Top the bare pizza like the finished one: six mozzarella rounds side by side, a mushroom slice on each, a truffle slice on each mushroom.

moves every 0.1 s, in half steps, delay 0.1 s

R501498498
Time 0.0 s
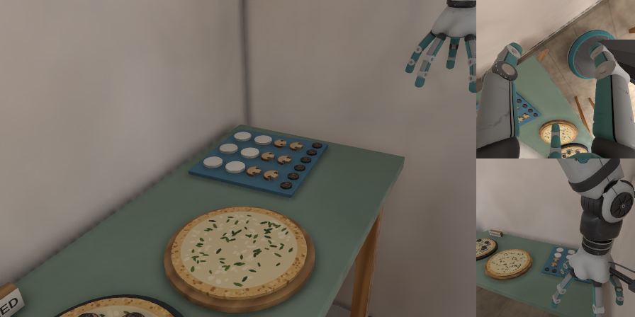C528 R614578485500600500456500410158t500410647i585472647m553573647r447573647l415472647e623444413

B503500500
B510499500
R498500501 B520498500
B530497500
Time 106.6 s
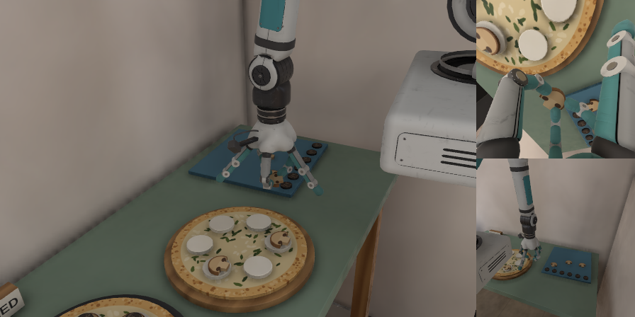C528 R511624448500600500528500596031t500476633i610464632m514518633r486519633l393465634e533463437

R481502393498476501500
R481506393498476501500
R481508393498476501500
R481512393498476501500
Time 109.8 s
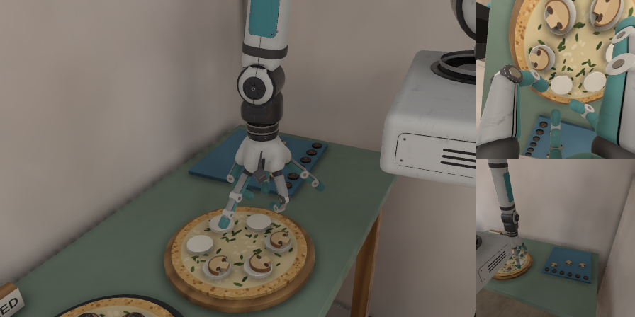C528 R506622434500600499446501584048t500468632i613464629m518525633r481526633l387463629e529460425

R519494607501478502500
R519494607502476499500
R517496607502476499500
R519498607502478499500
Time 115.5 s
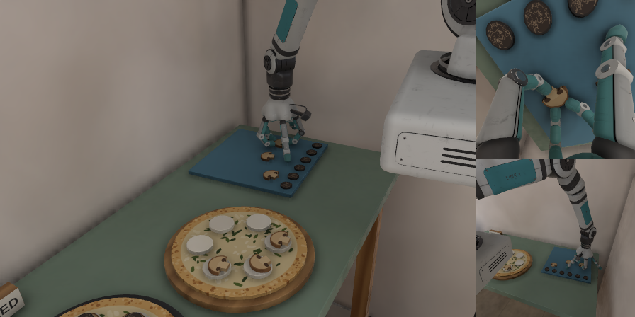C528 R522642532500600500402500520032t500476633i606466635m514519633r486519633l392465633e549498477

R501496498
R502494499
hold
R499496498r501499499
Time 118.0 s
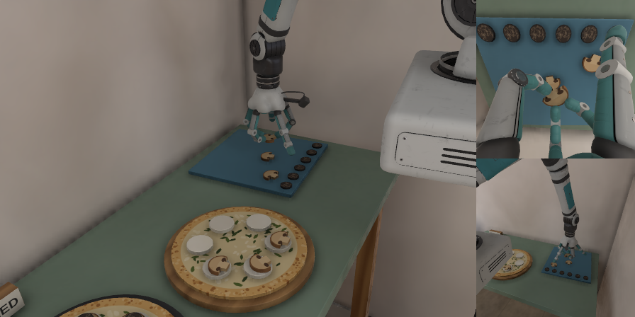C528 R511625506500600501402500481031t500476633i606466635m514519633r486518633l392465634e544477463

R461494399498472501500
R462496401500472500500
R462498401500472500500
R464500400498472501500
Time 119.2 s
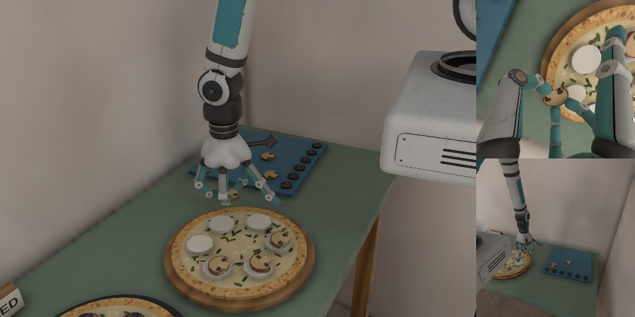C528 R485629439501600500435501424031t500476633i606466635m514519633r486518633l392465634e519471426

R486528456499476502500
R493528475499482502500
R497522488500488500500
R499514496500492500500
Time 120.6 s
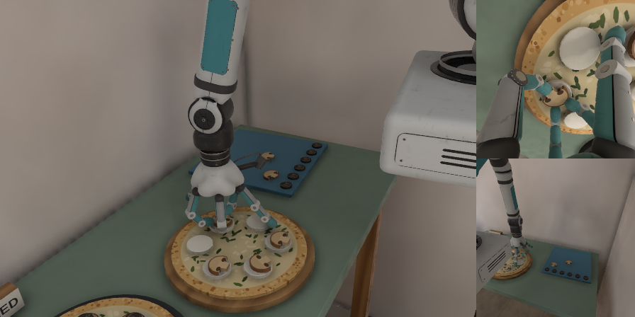C528 R482636432500600500450500414032t500475633i605466636m514519633r486519632l392465634e514477422

R505474505t500495500m503505500
R510464514i503499497
R520462534i504499497
R532464554498498501500i504499497
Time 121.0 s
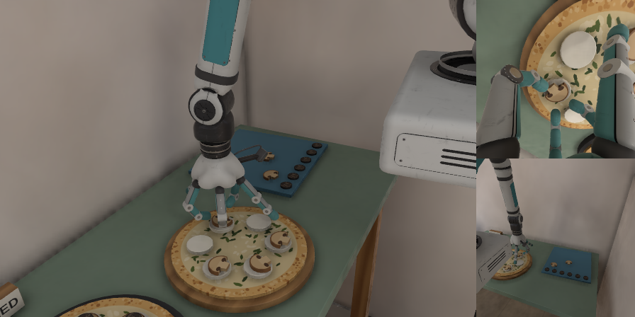C528 R483631433500600500450501414047t500468633i607466635m518526633r481525632l392465634e517473422

R541472574i504499497
R546482585i504498496
R551490587i503498496
R550494590i503499497
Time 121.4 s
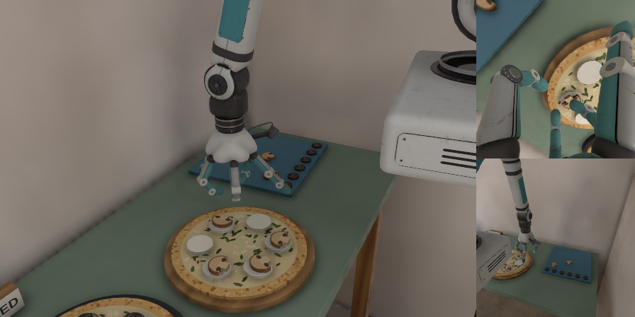C528 R491626448500600499450499413048t500468633i610465632m519526633r481526632l392465634e524468432

R550498590i504499496
R550500590i503499498
R550504590
R549510586i502499498
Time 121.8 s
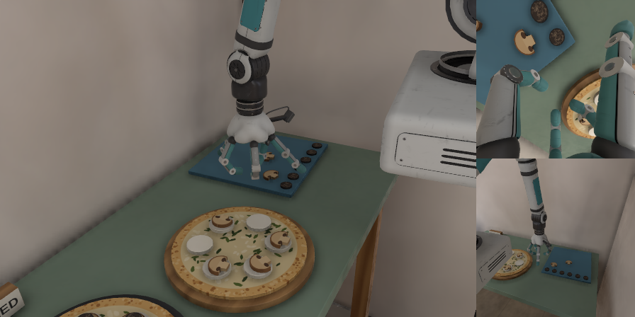C528 R502625467500600499450499413048t500468633i610464631m519526633r481526632l392465634e532468444

R543518573
R533524559i501500499
R521526538
R512524520
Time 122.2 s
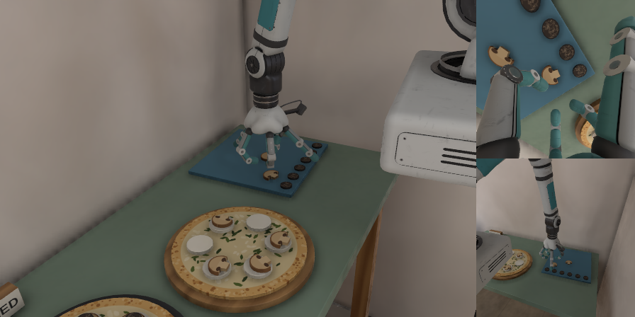C528 R511630485500600499450499413048t500468633i612463630m519526633r481526632l392465634e538474456

R506518507
R502510501
hold
hold
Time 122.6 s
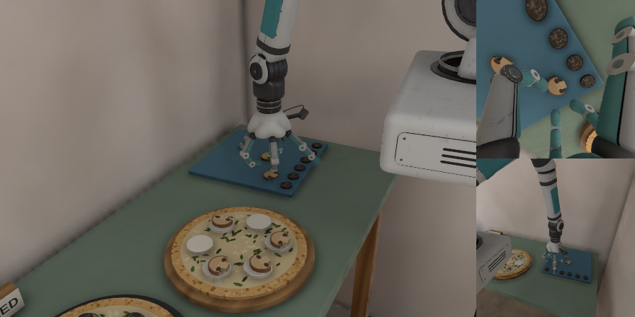C528 R512633487500600499450500413048t500468633i612464629m519526633r481526632l392465634e537476458

hold
R504518499
R504536501
R502536501
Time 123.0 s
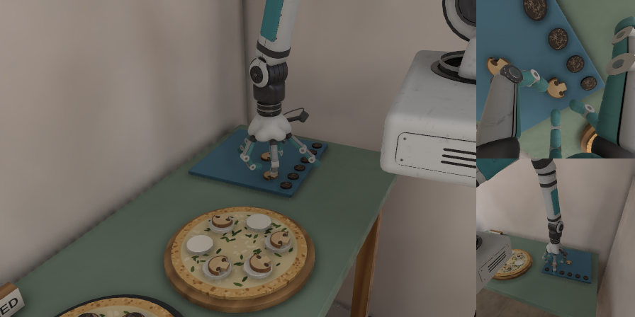C528 R512636487500600499450500413048t500468633i612464629m519526633r481526632l392465634e537478458

R502526499
R501520498
R502514499
R502508499
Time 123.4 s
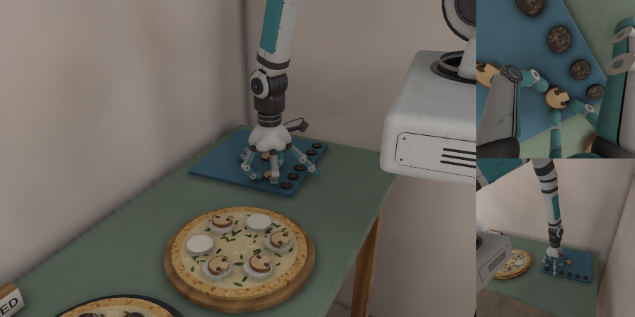C528 R512642487500600500450500413048t500468632i612464629m518526633r481526632l392465633e535484461

hold
R502502499500500500500l496498496
Rr500500501l495498495
Rt500500501m500498501r501499501
Rt500504500m497496500r503496500
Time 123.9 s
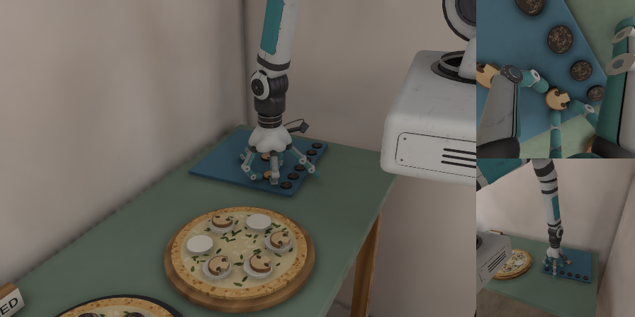C528 R512642487500600500450500413047t500469632i612464629m518526632r481526632l390464632e535484461

Rt500507500m495493500r505493500l497499497
Rt500510500m494492500r506491500
Rt500505501m498497501r504495501
R503502497t500504500m497496500r503496500
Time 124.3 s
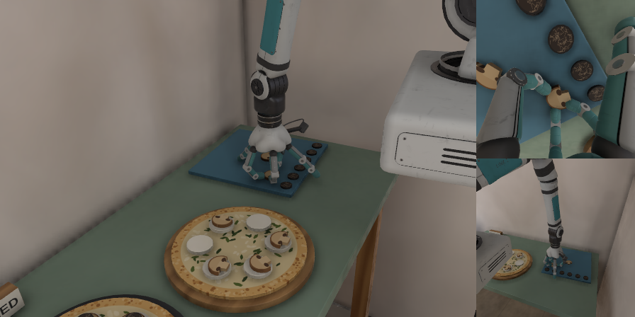C528 R512642487500600500450500413032t500476633i612464629m514520633r486519633l390464632e535484461

Rt500499500m497496500r503496500
Rt500500499m498498499r502498499
Rt500501499i499500501m499499499l498499498
Ri497501502
Ri497501503l499500499
Ri497501502
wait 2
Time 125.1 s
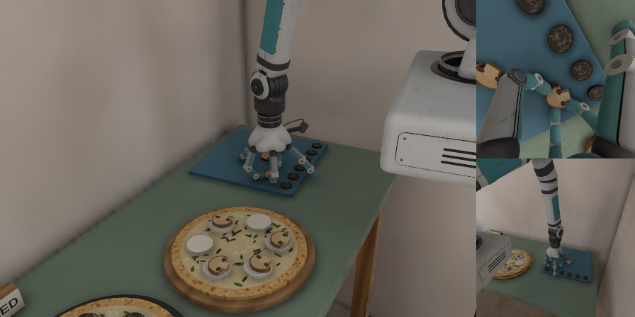C528 R512642487500600500450500413031t500475633i608465633m514519633r486518633l392465633e535484461

R504500499
hold
R503498497
hold
R502496499
R502496499
hold
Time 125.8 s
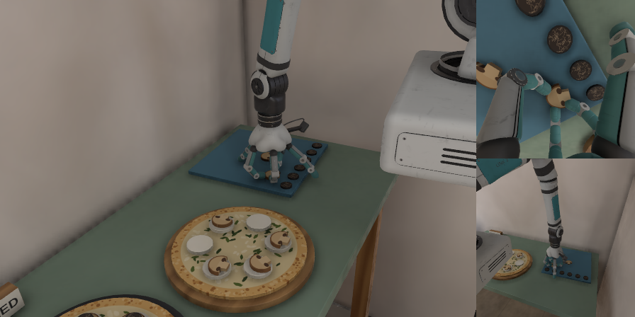C528 R512642487500600500450500413031t500475633i608465632m514519633r486518633l392465634e535483461

hold
R502496499
hold
R502496499
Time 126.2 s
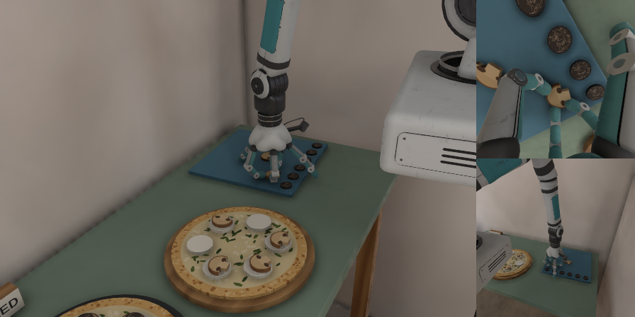C528 R512642487500600500450500413031t500476633i608465632m514519633r486518633l392465634e535483461

hold
R502496499
hold
R500494500
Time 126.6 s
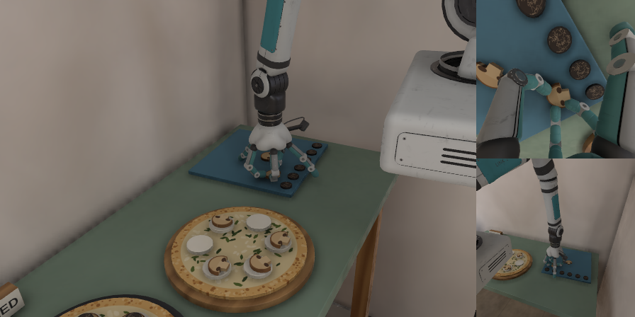C528 R512641487500600500450500413030t500476633i608465632m514519633r487517633l392465634e535483460

R499494498
R501494498
R502490499
R502484499
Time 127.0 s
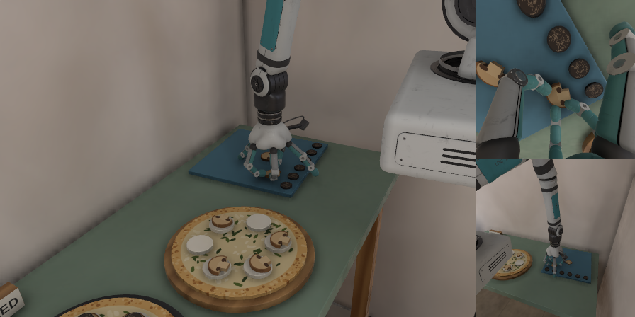C528 R512640487500600500450500413030t500476633i608465632m514519633r487517633l392465634e535482460

R502480499
R502478499
R502484499
hold
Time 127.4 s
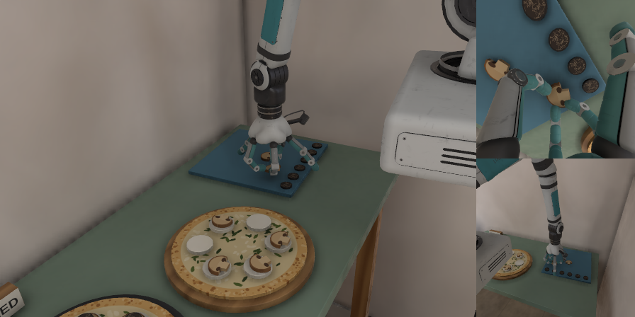C528 R512636487500600500450500413030t500476633i608465632m514519633r487517633l392465634e536479459

hold
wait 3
R502500499
hold
hold
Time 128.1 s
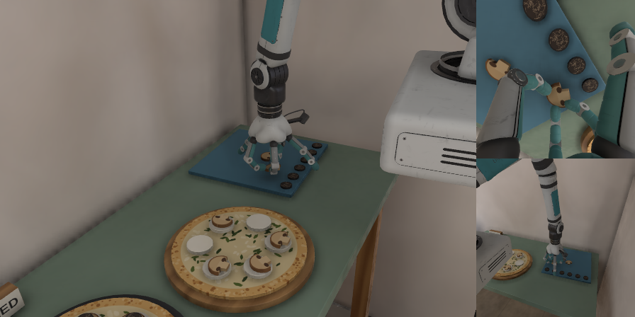C528 R512636487500600500450500413030t500476633i608465632m514519633r487517633l392465634e537479459

hold
R501486498500496500500
R500474494500492500500
R498466480500488500500
R496462464500484500500
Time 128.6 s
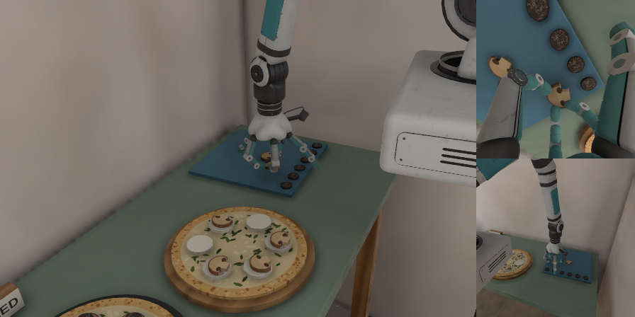C528 R512634487500600500453500412030t500476633i608465632m514519633r487517633l392465634e537476457

R490466443500482500500
R485474423500482500500
R483484409500482500500
R483490403500482500500
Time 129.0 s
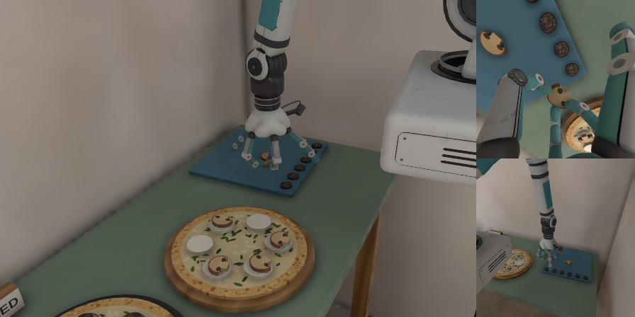C528 R510627475500600500465500406030t500476633i608465632m514519633r487517633l392465634e536469449

R483496401498482501500
R483500401498482501500
R483506401500484500500
R483512403500484500500
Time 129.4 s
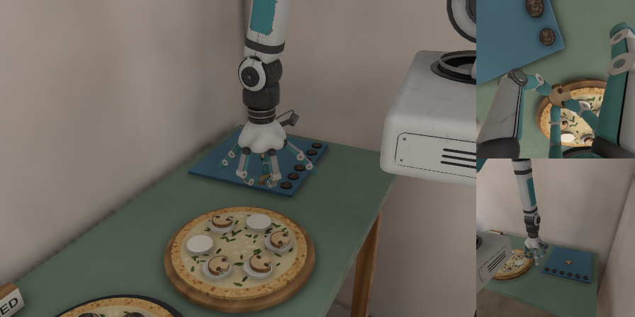C528 R506626453500600500478500402030t500476633i608465632m514519633r487517633l392465634e530466437

R487520416498482501500
R491528436498482501500
R495530460499486502500
R498528478499488502500
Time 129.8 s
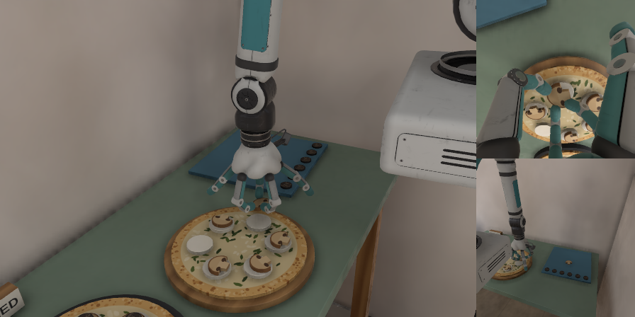C528 R502631435501600500491500400030t500476633i608465632m514519633r487517633l392465634e522468427

R502522491500492500500
R501516498500494500500
R502508499
R502504499
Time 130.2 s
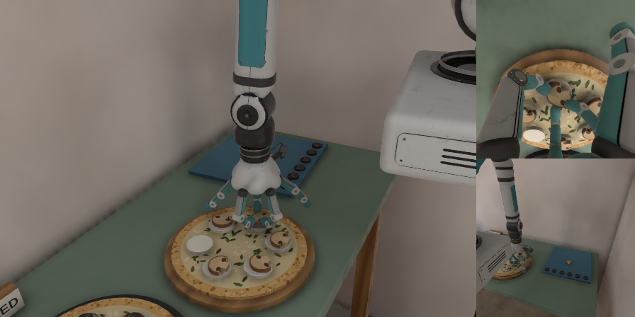C528 R502636432500600500498500400030t500476633i608465632m514519633r487517633l392465634e518473426

hold
hold
hold
R502498501l496499497
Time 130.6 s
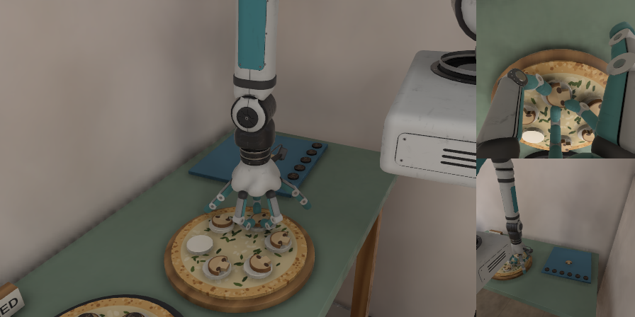C528 R502637432500600500498500400030t500476632i608465632m514519633r487517632l392465634e517473426

R502496501t500499500i501500500m500501500r499502500
R502492501t500495500i502499499m503504500r496505500l496499496
R502486501500498500500t500493500i503499498m505507500r495508500l497499497
R502474508t500494500i503499497r495507500
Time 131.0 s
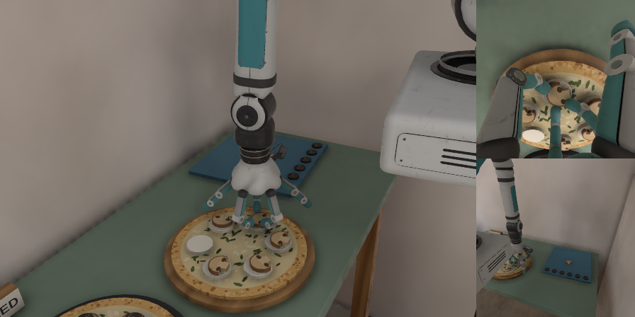C528 R502635432500600500498500400036t500473632i610464631m515521633r485520632l389464631e518473426

R503462518
R508460543
R513462569500498500500t500499500
R513470592
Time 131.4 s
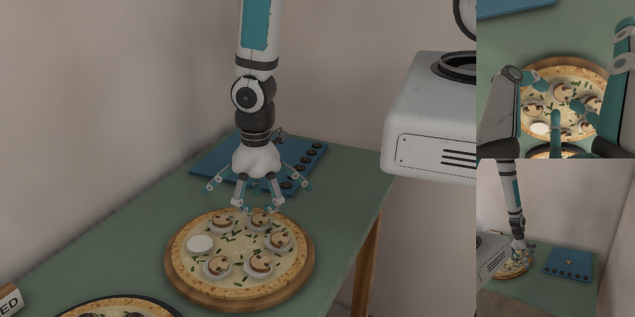C528 R502628438500600500499500400048t500469632i612463629m519526633r481526632l387464629e523467427

R514480604500498500500
R516488610
R516492610500498500500
R516496610
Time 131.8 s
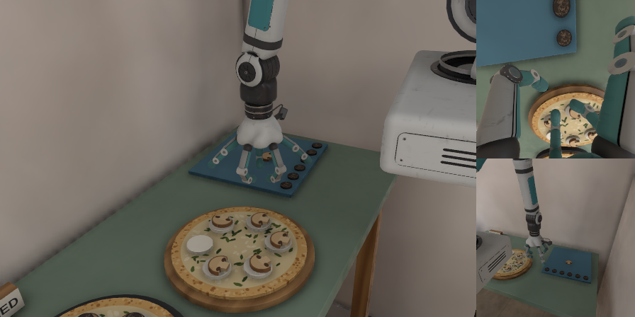C528 R505624461500600500501500400048t500468632i613463629m519526633r481526633l387464629e532465439

R514498610
R514500610502498499500
R516502610
R516508610502498499500
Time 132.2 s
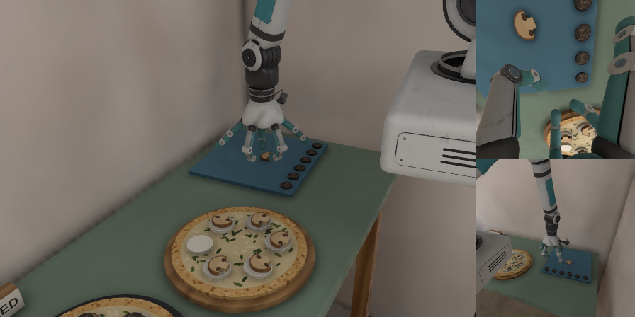C528 R508624485500600499502499400048t500468632i613463629m519526633r481526633l387464629e538469451

R515512606
R513518592500498500500
R510524572
R507528546
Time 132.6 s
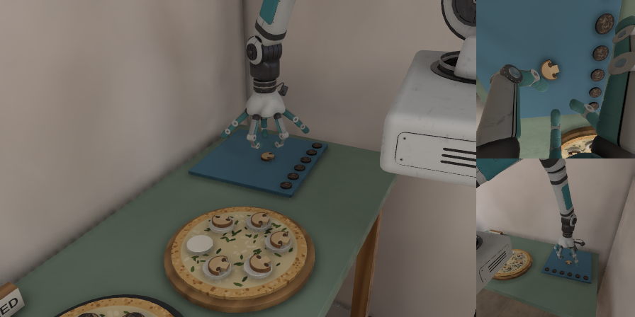C528 R511628507500600499503499400048t500468632i613463629m519526633r481526633l387464629e542478462

R505526524
R503518510502498501500
R501510502
R501504498
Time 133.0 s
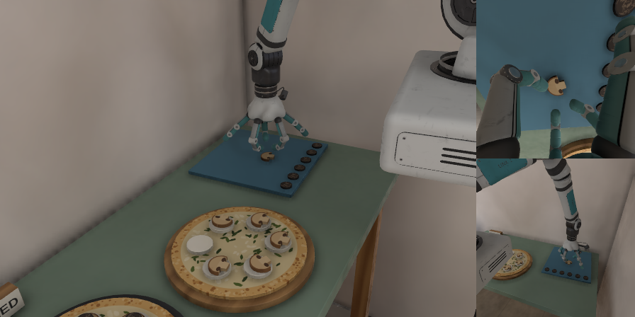C528 R511633513500600499504499400048t500468632i613463629m519526633r481526633l387464629e542484467

R501500498
hold
hold
R501516498
R499534496
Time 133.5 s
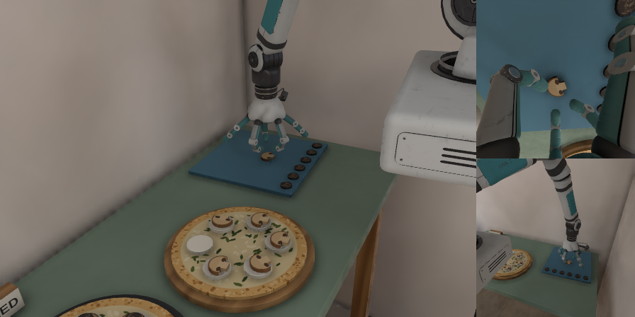C528 R511635512500600500504500400048t500468632i613463629m519526633r481526633l387464629e542486467

R499536496
R499526498
R504520499
R502514499
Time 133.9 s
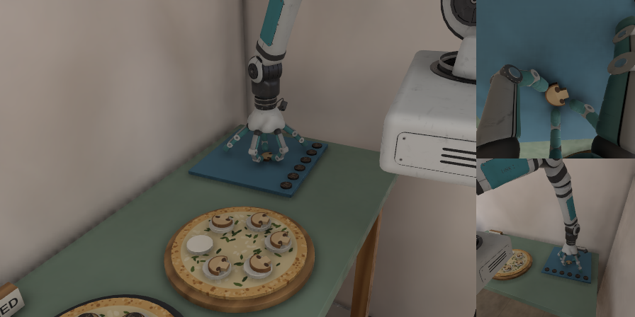C528 R511641512500600500504500400048t500468632i613463629m519526633r481526633l387464629e540490469

R501508498
R501502498
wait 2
Rt500503501m498498501r502497501
Rt500506501m496495501r504494501
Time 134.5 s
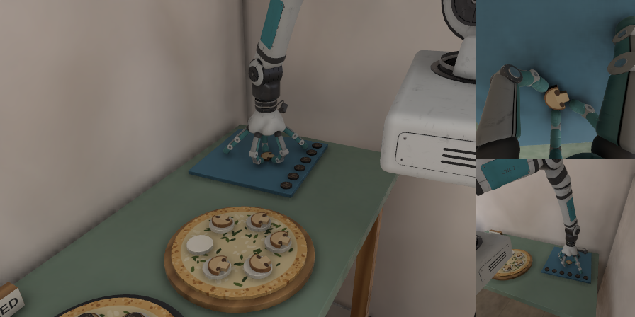C528 R511643512500600500504500400048t500468632i613463629m519525632r481526632l387464629e540492469

Rt500509500m494492500r506492500
Rt500506500m494491500r506492500
Rt500505500m497496500r503496500
Rt500500501m497496500r503496500
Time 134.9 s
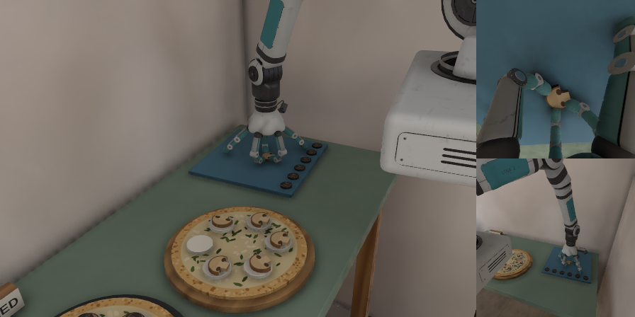C528 R511642512499600500504500400032t500475633i613463629m514518633r486519633l387464629e540492469

Rt500501499i499500501m499499499r501499499l501500501
Rt500501499i498501502l502500502
Ri497501503l503501503
Ri497501503l502501502
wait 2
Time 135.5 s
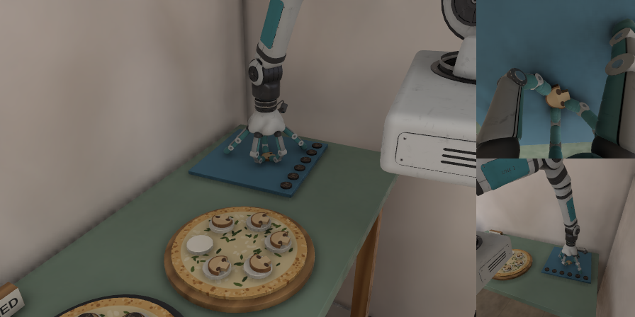C528 R511642512499600500504500400031t500475632i610464631m514518632r486519633l389464631e540492469

hold
R502500499
hold
R502498499i499500501
hold
R501496498
hold
R501496498
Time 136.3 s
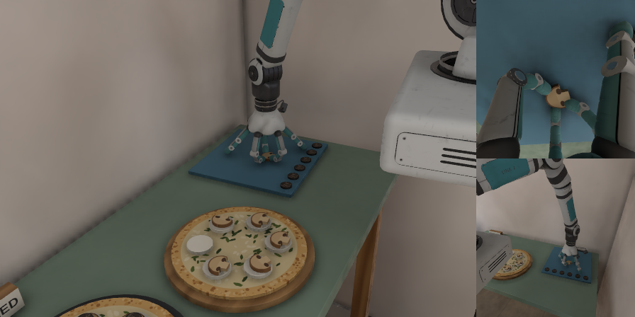C528 R511642512500600500504500400032t500475633i609464633m514518633r486519633l391465632e540491469

Ri501500499
R502496499
R502496499
Ri499500501
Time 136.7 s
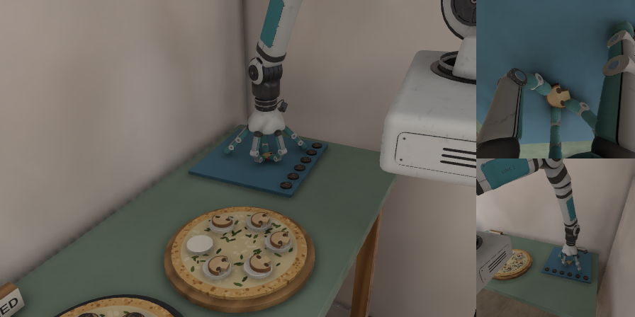C528 R511642512500600500504500400032t500475633i609464632m514518633r486519633l391465632e540491469

R501496498
hold
R502496499i501500499
R502496499
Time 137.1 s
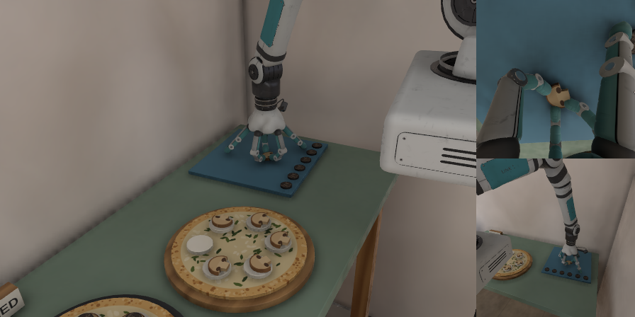C528 R511641512500600500504500400031t500476633i608465633m514518633r486518633l391465632e540491469

R502494499
R501494498i499500500
R499492498
R499488498i499500501
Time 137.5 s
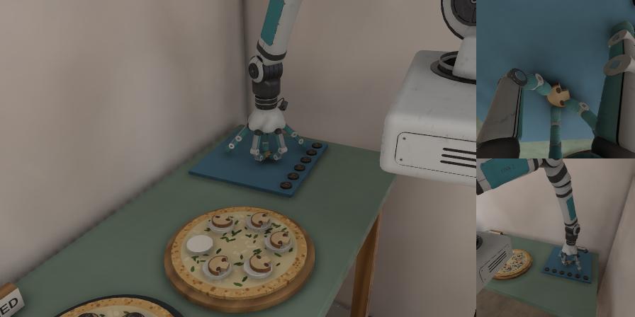C528 R511640512500600500504500400030t500476633i608465633m513518633r487518633l391465632e541490469

R502482499
R502476499
R501480498
R501490498
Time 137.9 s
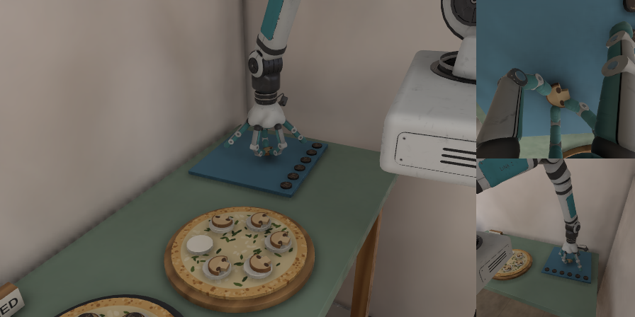C528 R511637512500600500504500400030t500476633i608464633m513518633r487518633l391465632e541487468

R502496499
hold
hold
R499486496
R497474490500502500500
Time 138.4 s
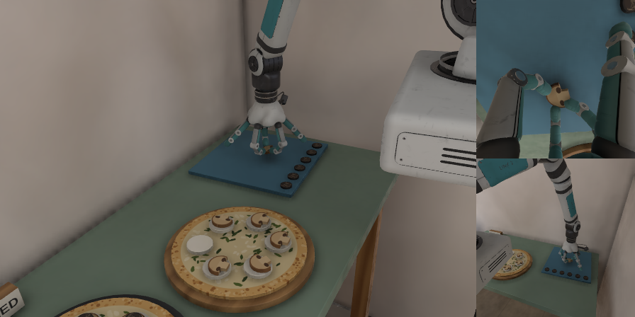C528 R511636512500600500504500400030t500476633i608465633m513518633r487518633l391465632e541487467

R492466477
R487464460500504500500
R478468442
R471474425500502500500
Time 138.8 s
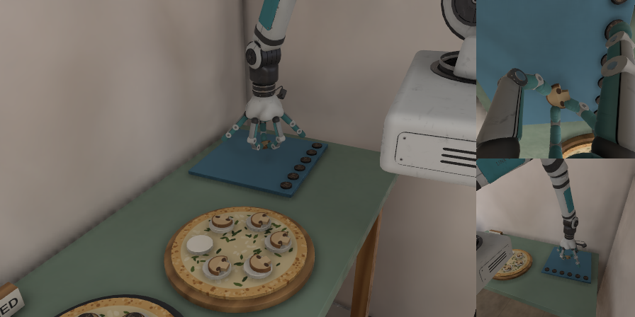C528 R509629506499600500502500400030t500476633i608465633m513518633r487518633l391465632e540478461

R465480412500504500500
R463484404
R462488402500502500500
R463492404498504501500
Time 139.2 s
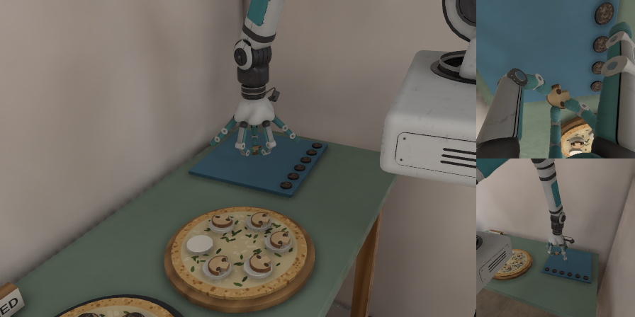C528 R502625489500600501500501400030t500476633i608465633m513518633r487518633l391465632e536473453

R463494404498504501500
R463496404
R463498404500502500500
R462500402500504500500
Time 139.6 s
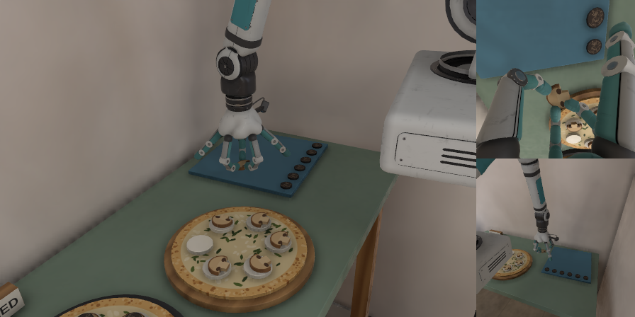C528 R492624466500600500498500400030t500476633i608465633m513518633r487518633l391465632e527469439

R462502402498504501500
R463502404
R464504406498502501500
R464506406498504501500
